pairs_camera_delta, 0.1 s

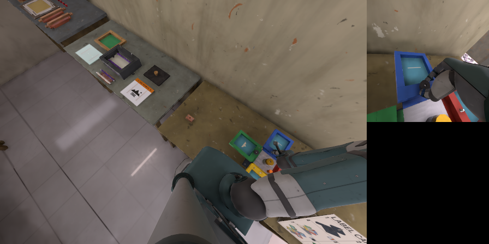R 582 187 767, -1 10 100, 100 -5 1, 12, tips 12 28 124, 15 64 125, 6 45 62. Base. Camera 1725, 0 -36 -93

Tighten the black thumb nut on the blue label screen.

position x=+1 y=+3 z=-1 rotation rx=+0.1 ry=+0.1 rz=+0.6 grip=-12 thumb thumb_x=+12 thumb_y=+20 thumb_z=-6 index index_x=+2 index_y=-15 index_z=-5 middle middle_x=+0 middle_y=-1 middle_z=+1 | base forward=+0 left=+0 turn_left=+0.0
